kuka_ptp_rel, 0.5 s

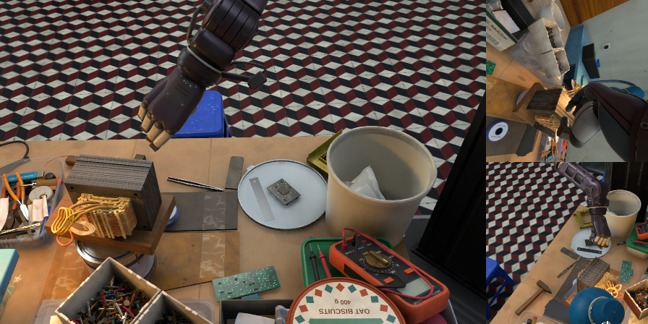R joints 15 76 -28 110 37 -52 10, 475 -414 270, 15 -48 -87, 94 34 -2, 4, tips 14 27 91, 15 52 92, 5 36 63, -8 34 55, -18 33 50. Torso joints 600. Camera 750 46 740, -49 -51 -71, -70 71 -2

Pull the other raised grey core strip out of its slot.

PTP_REL {A1 8.64, A2 -3.79, A3 -5.08, A4 -13.21, A5 10.66, A6 12.58, A7 -27.48}
GRIP(4.3)
